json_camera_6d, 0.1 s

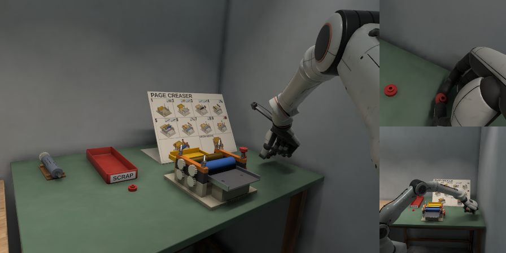R 329 134 1004, -29 86 42, 75 -7 66, 8, tips 24 44 154, 25 85 156, 9 63 90, -14 60 80, -31 59 73. Base. Camera 335, 8 -98 -20
{"arm": {"position": [0.329, 0.134, 1.004], "rotation": [-0.599, -0.504, 0.622, 0.746, -0.070, 0.662], "gripper": 0.008, "thumb": [0.024, 0.044, 0.154], "index": [0.025, 0.085, 0.156], "middle": [0.009, 0.063, 0.090], "ring": [-0.014, 0.060, 0.080], "little": [-0.031, 0.059, 0.073]}, "base": [0.000, 0.000, 0.000]}

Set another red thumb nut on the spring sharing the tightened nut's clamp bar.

{"arm": {"position": [0.339, 0.124, 0.989], "rotation": [-0.652, -0.376, 0.658, 0.729, -0.074, 0.681], "gripper": 0.004, "thumb": [0.025, 0.047, 0.153], "index": [0.026, 0.083, 0.155], "middle": [0.009, 0.063, 0.093], "ring": [-0.015, 0.060, 0.082], "little": [-0.030, 0.058, 0.076]}, "base": [0.000, 0.000, 0.000]}
